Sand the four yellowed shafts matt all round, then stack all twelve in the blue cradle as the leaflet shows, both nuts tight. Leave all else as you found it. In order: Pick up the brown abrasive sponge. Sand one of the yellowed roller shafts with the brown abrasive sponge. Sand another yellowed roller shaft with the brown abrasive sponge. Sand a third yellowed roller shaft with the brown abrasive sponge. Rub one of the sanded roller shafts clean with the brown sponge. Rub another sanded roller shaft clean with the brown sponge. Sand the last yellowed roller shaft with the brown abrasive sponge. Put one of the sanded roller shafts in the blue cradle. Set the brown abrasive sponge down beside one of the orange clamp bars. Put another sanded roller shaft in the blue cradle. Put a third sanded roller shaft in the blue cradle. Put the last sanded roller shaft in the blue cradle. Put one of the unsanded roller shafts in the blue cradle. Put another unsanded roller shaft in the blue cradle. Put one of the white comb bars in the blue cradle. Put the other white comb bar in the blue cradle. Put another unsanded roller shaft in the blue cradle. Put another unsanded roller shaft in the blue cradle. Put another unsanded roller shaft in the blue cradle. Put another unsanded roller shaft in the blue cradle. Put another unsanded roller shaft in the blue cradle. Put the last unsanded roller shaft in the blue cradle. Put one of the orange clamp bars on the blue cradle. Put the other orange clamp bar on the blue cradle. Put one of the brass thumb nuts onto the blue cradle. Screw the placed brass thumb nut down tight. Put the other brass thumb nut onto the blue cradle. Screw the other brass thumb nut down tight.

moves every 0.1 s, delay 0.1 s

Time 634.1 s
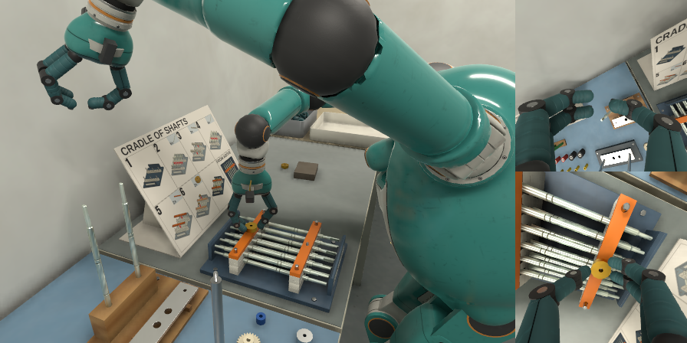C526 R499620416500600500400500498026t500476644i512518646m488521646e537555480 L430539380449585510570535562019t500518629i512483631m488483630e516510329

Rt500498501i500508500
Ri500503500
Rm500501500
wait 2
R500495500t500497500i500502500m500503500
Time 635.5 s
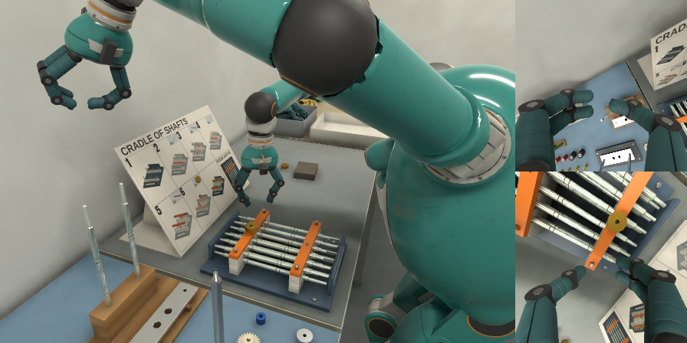C526 R504612440499600500403499475042t500470645i512529647m488529646e542551505 L430538380449585510570535562019t500518629i512483631m488483630e516510329

R516508561500483499500e525503554
R515506561500483499500e529501550
R515507561501483499500e532500546
R515506561501483499500
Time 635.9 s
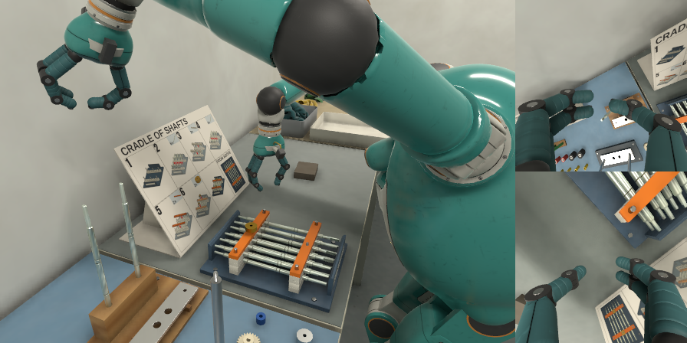C526 R511615466499600500413499451042t500470645i512529647m488529646e554552528 L430538380449585510570535562019t500518629i512483631m488483630e516510329

R515507561501483499500
R515507561500483499500
R515506561500483499500
R515506562500483500500
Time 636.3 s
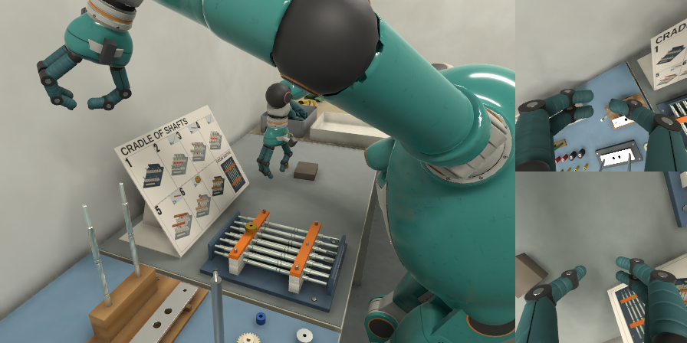C526 R517618493500600500428500431042t500470645i512529647m488529646e571552544 L430539380449585510570535562019t500518629i512483631m488483630e516510329

R515506562501483500500e541493525
R515506561501483500500e538491520
R515506560501483499500
R515506559500483499500
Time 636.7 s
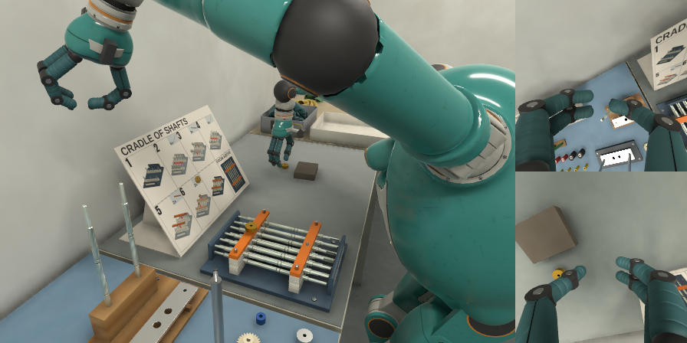C526 R522621516500600500445500416042t500470645i512529647m488529646e585550552 L430539380449585510570535562019t500518629i512483631m488483630e516510329

R514506555500484500500
R510504541501488500500
R506502525501493500500
R503501512
